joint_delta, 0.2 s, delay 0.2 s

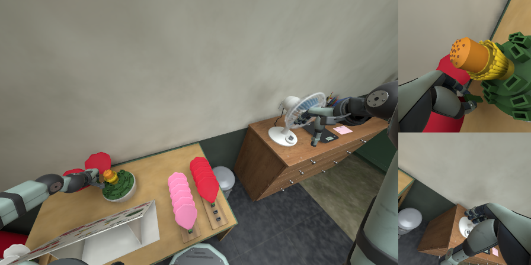R joints 161 -16 -55 114 -55 -20 -4, 454 -331 521, 0 0 -100, 100 0 0, 81, tips 13 -10 103, 18 89 104, 3 90 105, -11 90 102. L joints 138 87 13 101 29 29 -76, 420 538 167, -7 22 -97, -96 -27 1, 4, tips 13 -28 104, 13 -52 105, 6 -38 53, -8 -36 47. Torso joints 839. Base. Camera 134 5 825, 71 2 -71, 3 -100 0

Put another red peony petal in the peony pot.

R500500500501500500500500 L450459494498456496535496t501489496i502513496m500500500r500500500 B500500500
